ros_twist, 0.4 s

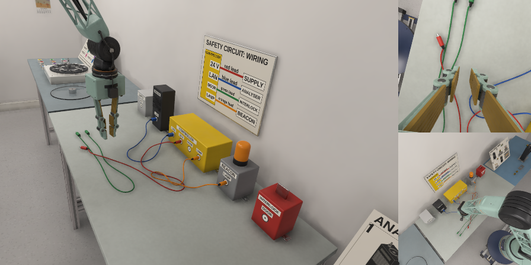R 626 -168 90, 1 2 -100, 95 -31 1, 26. Base. Camera -106 -872 626, 82 34 -46, 43 -90 11

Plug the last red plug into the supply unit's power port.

twist: {linear: {x: -0.065, y: 0.104, z: -0.009}, angular: {x: 0.01, y: 0.00, z: 0.70}}
gripper: {position: 0.026}
cmd_vel: {linear: {x: 0.000, y: 0.000}, angular: {z: 0.000}}
